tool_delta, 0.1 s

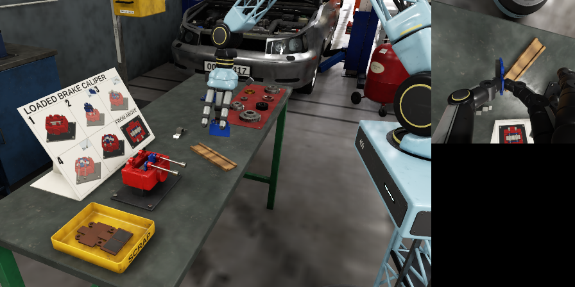R 27 495 1089, -5 98 -17, -23 -18 -96, 0, tips 0 -13 175, 30 105 171, 0 8 178, -30 106 171. Base. Camera 620, 1 48 87, 100 -2 0

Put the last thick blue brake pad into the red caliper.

R473553493502492530500t500521490i500493504m500468481r500498501 B500500500
